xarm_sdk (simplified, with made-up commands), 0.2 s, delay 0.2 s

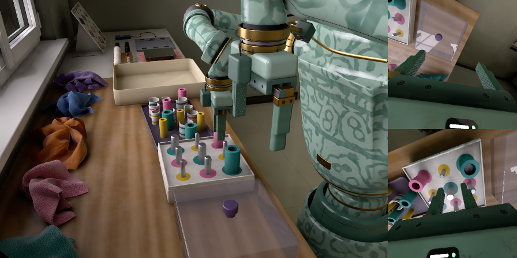R 464 -60 139, 0 0 -100, 21 98 0, 36. L 528 229 309, 0 0 -100, 0 100 0, 110. Base. Camera 774 638 552, -29 -83 -47, -94 34 -2
right.set_servo_cartesian([464.1, -59.9, 138.6, -180.0, 0.2, 167.6])
right.set_gripper_position(277)
left.set_servo_cartesian([527.9, 228.8, 308.7, -179.9, 0.0, -179.9])
left.set_gripper_position(850)
base.move(0.0, 0.0, 0.0)

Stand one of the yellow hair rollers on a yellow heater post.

right.set_servo_cartesian([495.3, -154.7, 138.7, -179.4, -0.2, 165.8])
left.set_servo_cartesian([527.8, 228.7, 308.9, -180.0, 0.0, -179.9])
base.move(0.0, 0.1, 0.0)
